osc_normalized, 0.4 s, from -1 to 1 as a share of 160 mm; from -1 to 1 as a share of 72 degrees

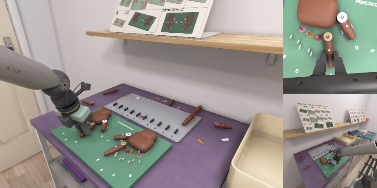R 376 102 30, 30 8 -95, 27 -96 1, 16. Base. Camera 125 -398 414, 68 60 -42, 65 -76 -2

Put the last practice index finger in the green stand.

[-0.007, -0.022, 0.000, -0.001, -0.003, 0.023, 1.00, 0.000, 0.000, 0.000]
